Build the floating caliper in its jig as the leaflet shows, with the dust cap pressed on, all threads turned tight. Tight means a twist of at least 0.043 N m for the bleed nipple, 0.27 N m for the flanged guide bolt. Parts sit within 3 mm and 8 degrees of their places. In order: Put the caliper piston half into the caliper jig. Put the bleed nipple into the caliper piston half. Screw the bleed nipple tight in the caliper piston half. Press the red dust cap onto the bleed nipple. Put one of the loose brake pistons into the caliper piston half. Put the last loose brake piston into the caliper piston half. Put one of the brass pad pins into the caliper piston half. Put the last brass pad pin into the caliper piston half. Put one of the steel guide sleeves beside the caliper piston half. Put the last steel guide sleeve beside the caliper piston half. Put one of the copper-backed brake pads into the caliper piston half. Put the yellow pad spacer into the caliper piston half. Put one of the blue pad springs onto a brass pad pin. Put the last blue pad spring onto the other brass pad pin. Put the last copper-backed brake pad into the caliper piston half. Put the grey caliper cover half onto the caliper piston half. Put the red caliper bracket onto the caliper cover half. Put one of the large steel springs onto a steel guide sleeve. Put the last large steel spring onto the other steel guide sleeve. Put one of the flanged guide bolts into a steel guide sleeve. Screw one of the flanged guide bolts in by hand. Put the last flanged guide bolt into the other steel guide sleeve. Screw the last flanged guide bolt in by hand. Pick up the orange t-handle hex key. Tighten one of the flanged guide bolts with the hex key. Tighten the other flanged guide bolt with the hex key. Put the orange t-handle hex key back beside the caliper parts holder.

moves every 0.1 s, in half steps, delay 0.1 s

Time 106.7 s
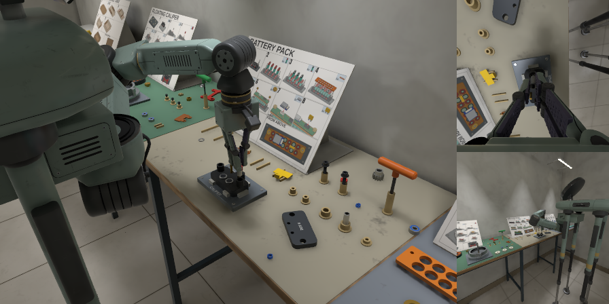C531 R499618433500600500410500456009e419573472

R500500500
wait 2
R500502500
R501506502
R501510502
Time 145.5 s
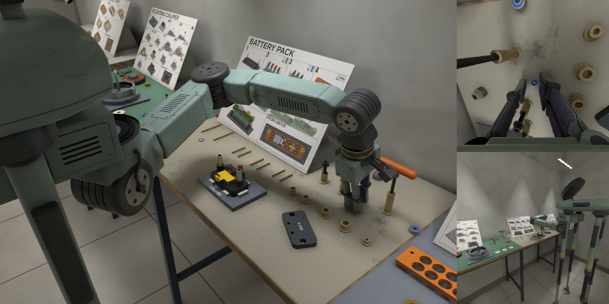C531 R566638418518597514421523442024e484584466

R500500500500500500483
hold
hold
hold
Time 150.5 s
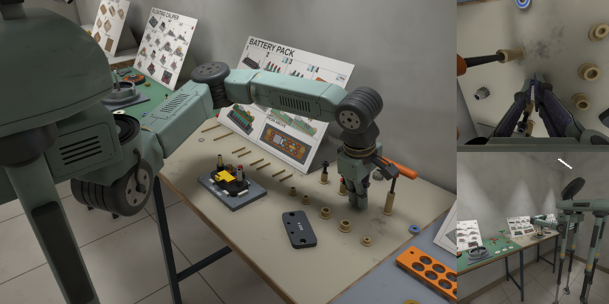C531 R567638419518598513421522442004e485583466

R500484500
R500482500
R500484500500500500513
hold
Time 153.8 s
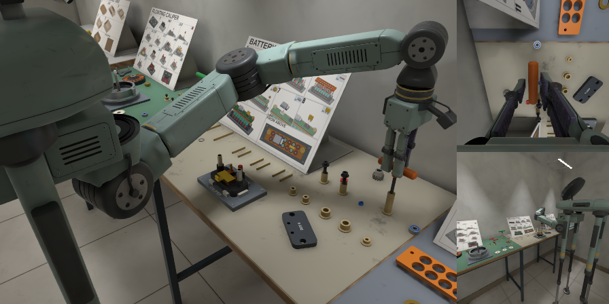C531 R581610413500600500419500441024e502572450

R500500500500506500500
R500500500500532500500
R500500500500560500500
R500500500500574500500e497492499
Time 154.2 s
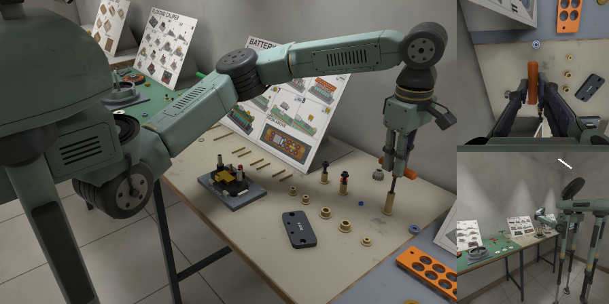C531 R581611413500600500414500449018e502572450

R500500500500576500500
R500500500500576500500
R500500500500576500500
R500500500500578500500
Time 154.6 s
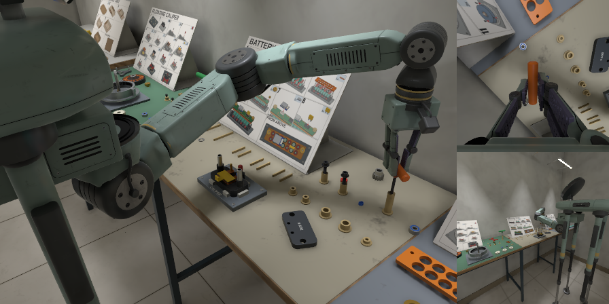C531 R581611413500600500400500502018e502572450

R500500500500572500506
R500500500500546500500
hold
hold
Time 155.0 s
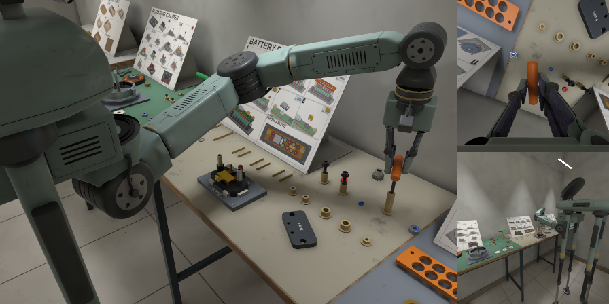C531 R581611413500600500412500548022e502574450

hold
hold
R500496500
R500482500
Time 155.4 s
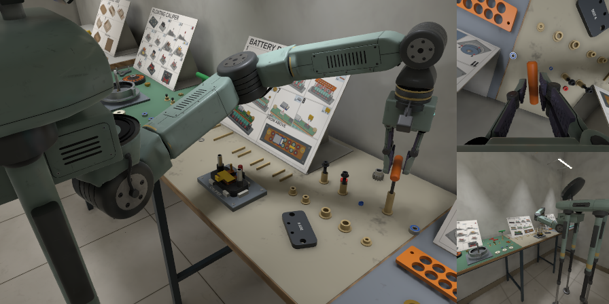C531 R581611413500600500413500549024e502574450

R498468501
R487468506500498500500
R472476515500496500500
R454488525500494500500
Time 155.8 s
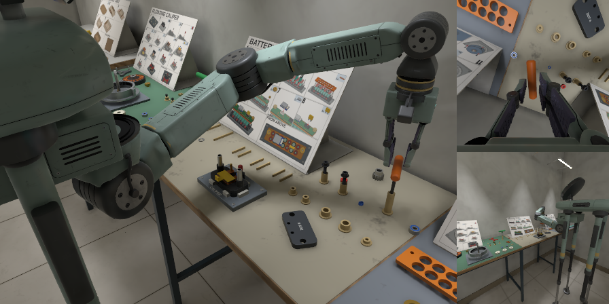C531 R580606413500600500413500549024e502571450

R446500530500494500500e447486539
R454520525500494500500e448482534
R470540516e464498526
R486566508499498503500e485526521
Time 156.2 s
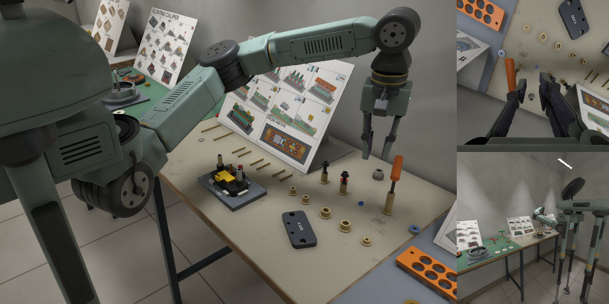C531 R570606419501600500411501545024e492568457

R496582505e494538518
R500586500
R502578499
R500560500
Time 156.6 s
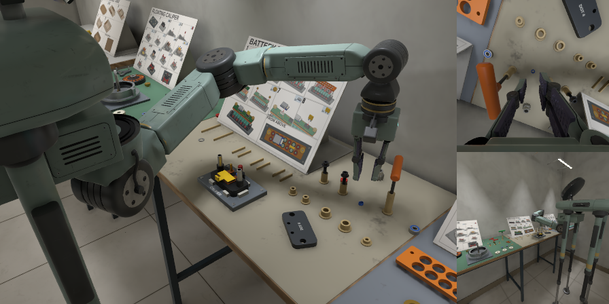C531 R569622420500600500410500544024e490575461

R500540500
R500518500
hold
hold
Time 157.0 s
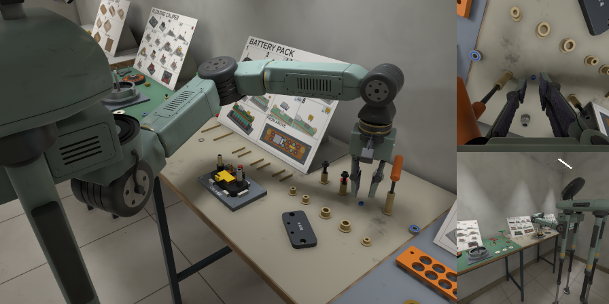C531 R569631420500600500410500544024e490579462

R500502500
R500516500
R500532500
R500534500
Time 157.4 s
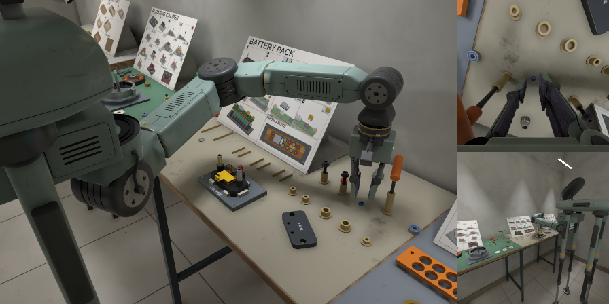C531 R569634420500600500410500544024e490580462

R500528500
R499516498
hold
hold
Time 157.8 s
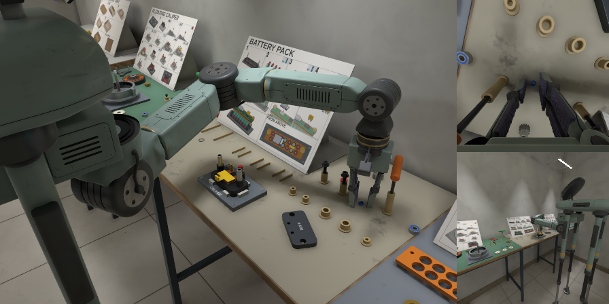C531 R569638420500600500410500544024e490583463

R500500500500500500484
hold
hold
hold
hold
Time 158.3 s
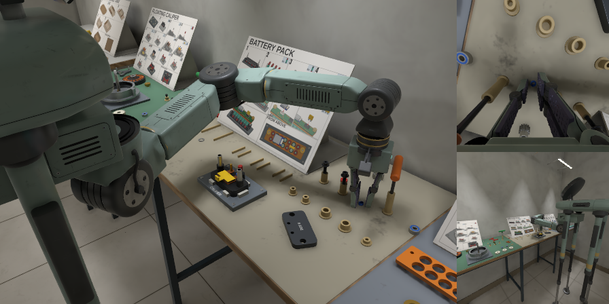C531 R569638420500600500410500544013e490583463

hold
R500500500500500500496
hold
hold
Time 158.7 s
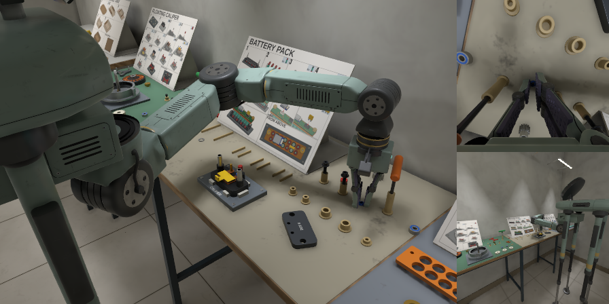C531 R569638420500600500410500544010e490583463

hold
R500478500
R497454502
R487424506500502500500
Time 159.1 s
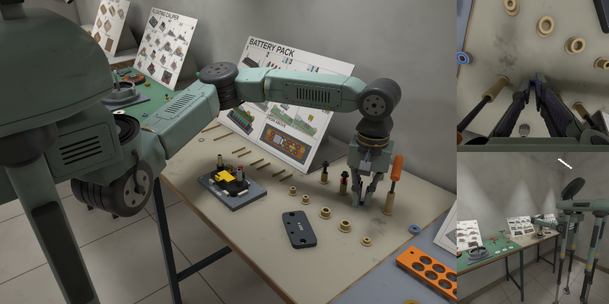C531 R569637420500600500410500544009e490582463

R474406511500506500500
R448402518500510500500
R422414526500514500500
R400442535500518500500
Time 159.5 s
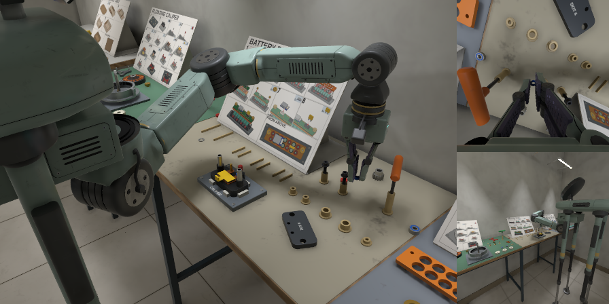C531 R563619422500600500412500548009e484573464

R388468540498522501500
R380488542499522503500e377482532
R380498542499522503500e373486526
R379502540501522502500e377508521
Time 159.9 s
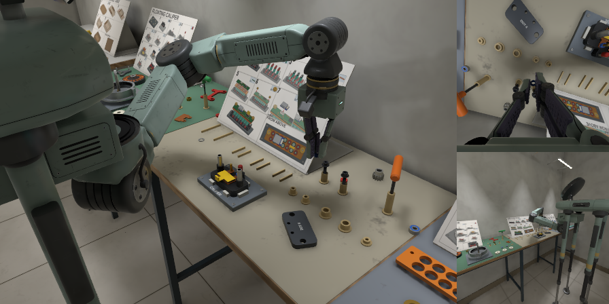C531 R540610430501600500420501560009e461570472

R380502542499522503500e367502508
R380502542499522503500e362500497
R381502539499522503500e360492482
R394506534499520503500e376502477
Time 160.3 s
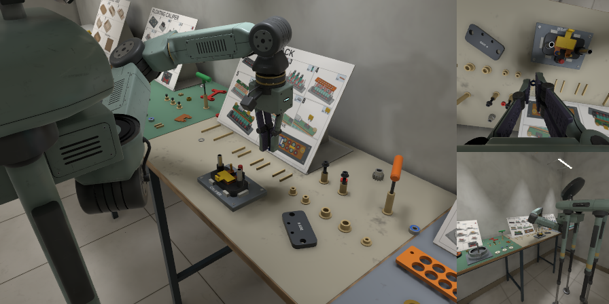C531 R514610439501600500431500572009e433570474

R411512531499516503500e392502472
R439534523499512503500e423506477
R463554513499508503500e451516488
R483554506e473522498
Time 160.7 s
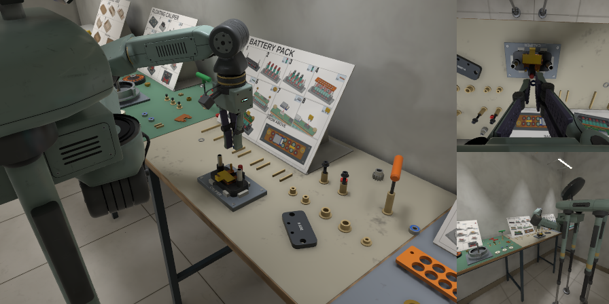C531 R496613445500600500440500580009e410570469

R496538500500500500500
R500518500
hold
hold
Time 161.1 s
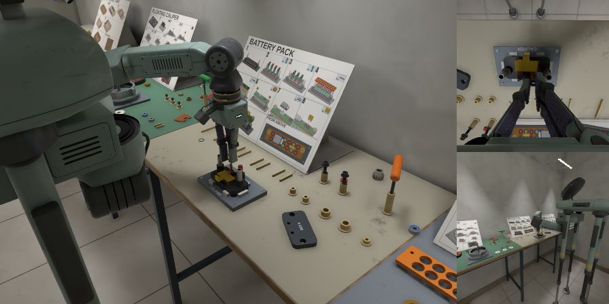C531 R493622446500600500441500581009e407574468

R500500500
R502504499
R501506497
R499508498
R500508500
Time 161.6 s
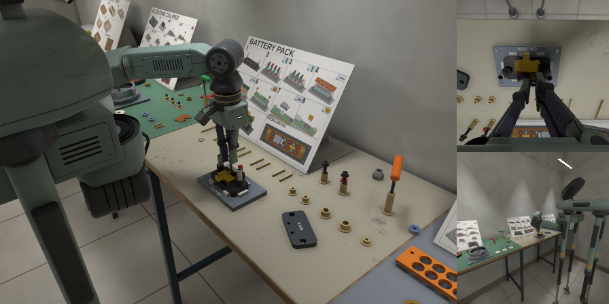C531 R493622446500600500441500581009e407574469

R500508500
R500506500
R500508500
R500510500
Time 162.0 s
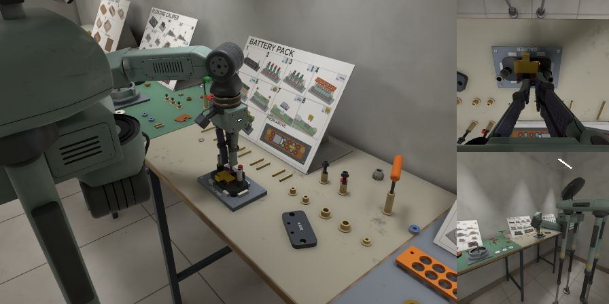C531 R493624446500600500441500581009e407575469

R500512500
R501512502
hold
hold
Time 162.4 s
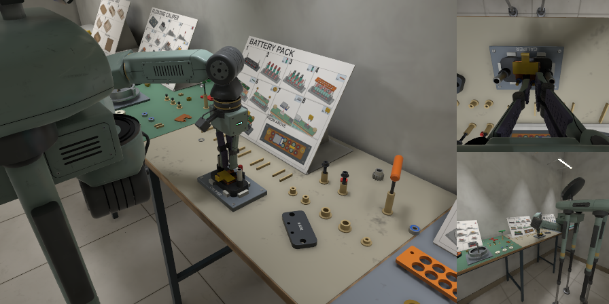C531 R493626446500600500441500581009e407576469

hold
R499500498500500500505
hold
hold
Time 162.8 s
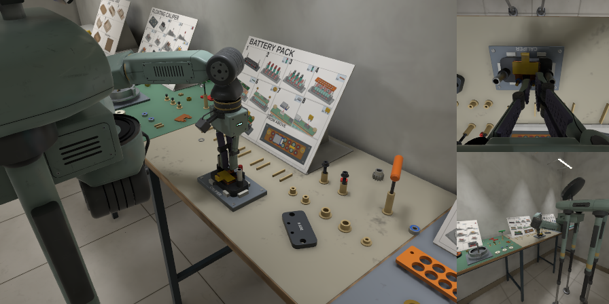C531 R493626446500600500441500581011e407577469

hold
hold
hold
R502480499
R500458500
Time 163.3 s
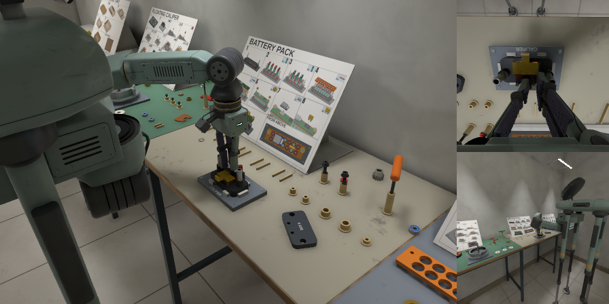C531 R493626446500600500441500581014e407577469

R499438503
R497428507500494500540
R487438524500472500540
R477460547500448500540e464466471
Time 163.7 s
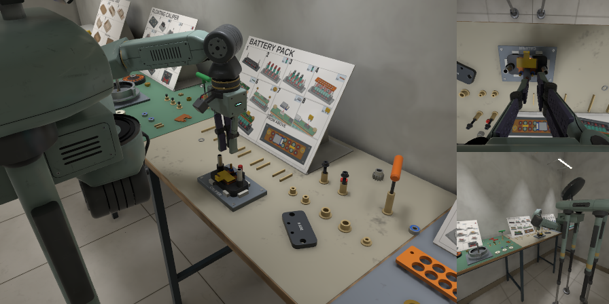C531 R493613447500600500438500578018e407571468

R464480571500424500537e448470461
R456494585500410500500e447476459
R452500595500400500500e449476458
R450500598500396500500e459472459
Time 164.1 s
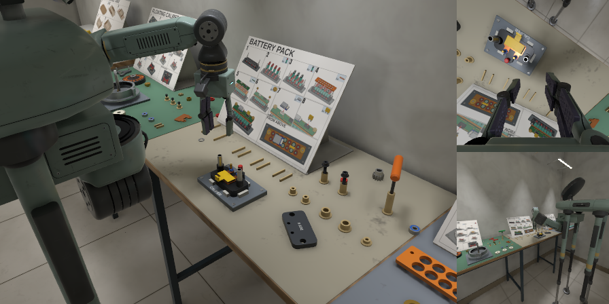C531 R485609463500600500405500531052e398565460

R450500598500396500500e469480468
R450500596501398502500e478506487
R450502598501394502500e486504492
R450502598501394502500e493498492
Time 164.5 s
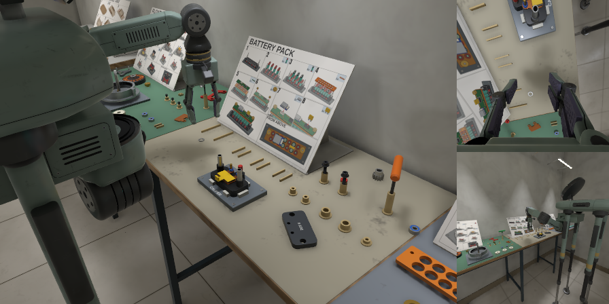C531 R474609484500600499411500455058e391563454

R452500595503398501500e497508502
R452500595503398501500e501508506
R451500597503396501500e509492504
R453500596503398501500e516492507
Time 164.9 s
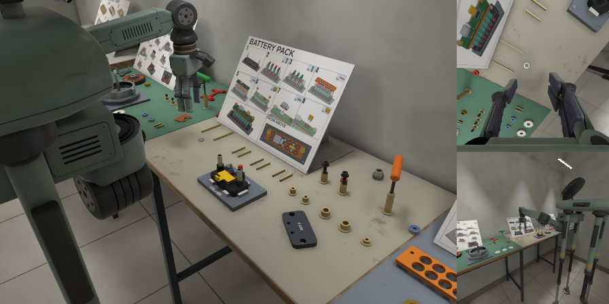C531 R464609504500600499467499406059e390564454

R451500597503398501500e519512519
R453504596501398502500e524516525
R455514592500400500500e528508523
R459528583503410501500e527508521
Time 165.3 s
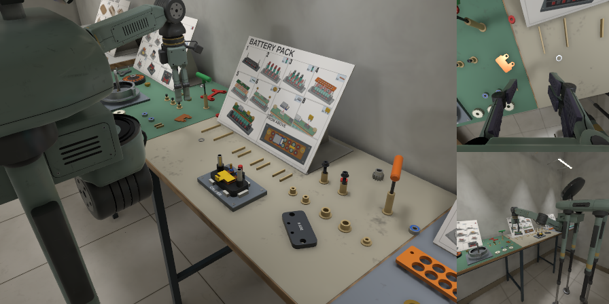C531 R453610525500600499542499409059e394565458

R468552566503430501500
R480572545503454501500
R492578526501474502500
R498572513501488502500
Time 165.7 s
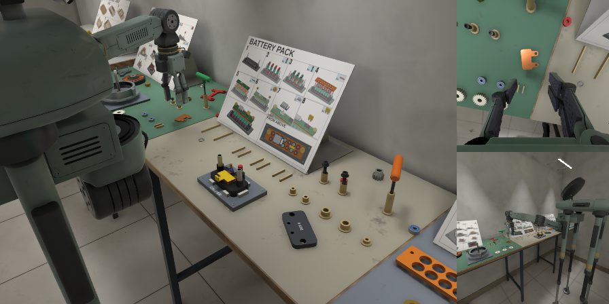C531 R446622538500600499579499438059e398569462

R500554504502496499500
R500536500
R500518500
hold
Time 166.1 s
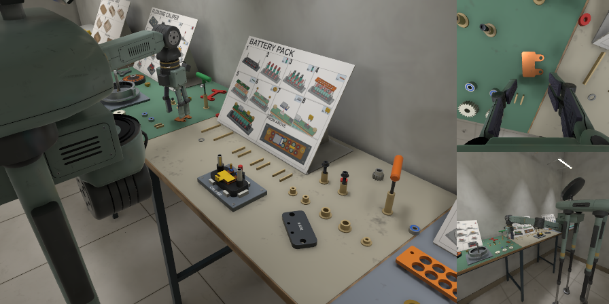C531 R446632539500600500581500441059e397574463

hold
hold
R502514499
R501530497
R501536497
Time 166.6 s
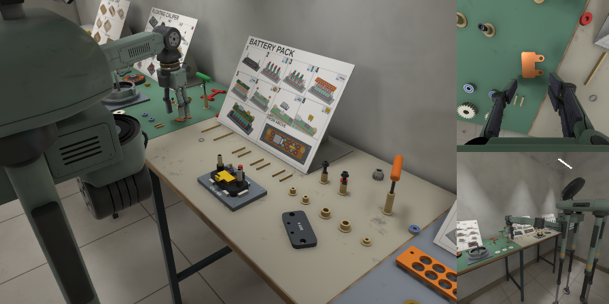C531 R446633539500600500581500441059e396575463

R500528500
hold
R500504500
hold
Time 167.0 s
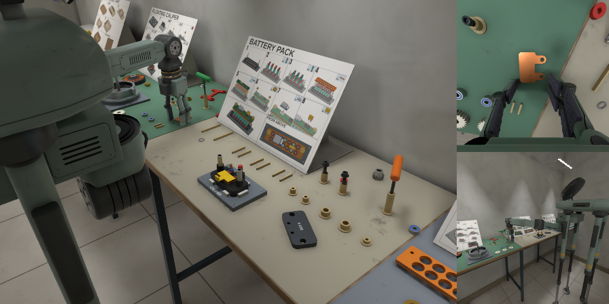C531 R446639539500600500581500441059e396578464

R500500500501500502477
hold
hold
hold
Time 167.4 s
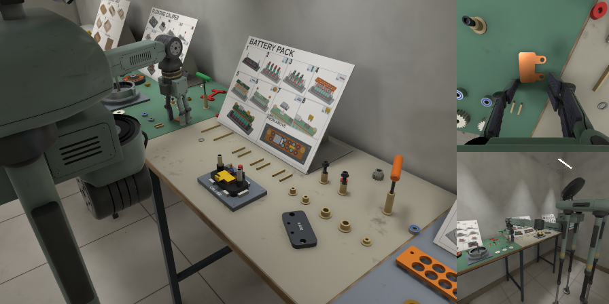C531 R446639539500600500581501441055e396578464

hold
hold
hold
hold
